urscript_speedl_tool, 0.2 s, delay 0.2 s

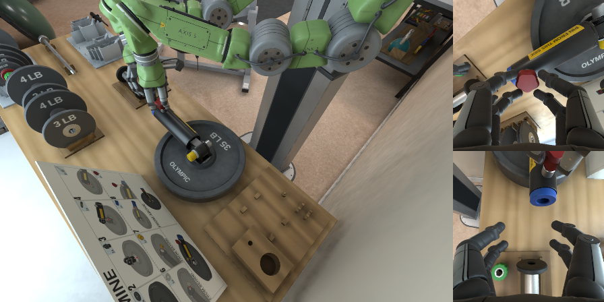R -229 559 614, 32 85 -42, -70 -9 -71, 76, tips 18 -46 147, 18 46 147, -18 46 147, -18 -46 147. L -175 512 500, 2 100 0, 20 0 -98, 32, tips 21 22 146, 18 -26 147, -18 -18 146, -18 17 146. Base. Camera 653, 6 84 53, 100 -7 0

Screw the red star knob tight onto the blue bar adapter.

speedl(in_tool([0.000, 0.000, 0.000, 0.00, 0.00, 0.00]), a=5) # right
rq_move(101) # right
set_thumb([0.000, 0.000, 0.000]) # right
set_index([0.000, 0.000, 0.000]) # right
set_middle([0.000, 0.000, 0.000]) # right
set_ring([0.000, 0.000, 0.000]) # right
speedl(in_tool([0.007, 0.007, -0.090, 0.00, 0.00, 0.00]), a=5) # left
rq_move(150) # left
set_thumb([0.002, -0.008, 0.001]) # left
set_index([0.000, 0.019, 0.002]) # left
set_middle([0.000, 0.017, 0.001]) # left
set_ring([0.000, 0.000, 0.000]) # left
set_base([0.000, 0.000, 0.00])
